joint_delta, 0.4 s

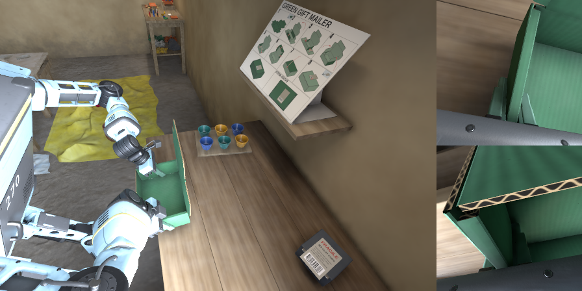R joints 111 30 -120 118 -142 70 -73, 475 -130 816, 53 -1 -85, 1 100 -1, 9. L joints 88 36 -93 117 -148 81 -93, 474 120 809, 50 -1 -86, -1 -100 1, 9. Torso joints 431. Base. Camera 492 -502 1553, 25 68 -69, 95 -29 6

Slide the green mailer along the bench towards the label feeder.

R501508499509496492497491 L500498498500497509504491 B585512434
